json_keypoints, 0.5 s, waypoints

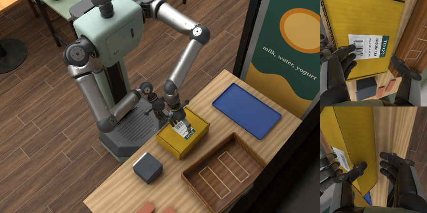R 425 -1 51, 67 2 -75, -75 -1 -67, 30, tips 0 -25 145, 23 23 146, 0 23 146, -23 22 146. L 544 -6 132, 31 1 -95, 95 1 31, 86, tips 0 52 145, 23 -50 147, 0 -51 147, -23 -51 147. Base. Camera 1070 -594 1646, -40 34 -85, 71 70 -5
{"right": {"points": [344.7, -3.2, 140.1, 443.2, -1.0, 67.3, 406.0, -1.7, 34.0], "thumb": [0.0, -24.9, 145.0], "index": [23.0, 23.0, 146.2], "middle": [0.0, 22.8, 146.5], "ring": [-23.0, 22.4, 146.3]}, "left": {"points": [507.2, -6.4, 246.0, 594.6, -5.1, 148.2, 494.1, -6.5, 115.6], "thumb": [0.0, 52.2, 145.4], "index": [23.0, -50.0, 146.6], "middle": [0.0, -51.2, 146.7], "ring": [-23.0, -51.2, 147.1]}, "base": [0.0, 0.0, 0.000]}

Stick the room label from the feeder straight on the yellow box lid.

{"right": {"points": [336.2, -32.3, 173.4, 438.4, -30.1, 102.8, 388.9, -31.0, 60.9], "thumb": [0.0, -33.6, 145.1], "index": [23.0, 32.3, 146.2], "middle": [0.0, 32.1, 146.5], "ring": [-23.0, 31.8, 146.3]}, "left": {"points": [502.6, 51.6, 281.5, 601.5, 52.2, 188.0, 479.4, 50.1, 147.4], "thumb": [0.0, 63.8, 145.5], "index": [23.0, -62.8, 146.8], "middle": [0.0, -63.1, 146.8], "ring": [-23.0, -63.1, 147.2]}, "base": [-0.1, 0.0, 0.000]}
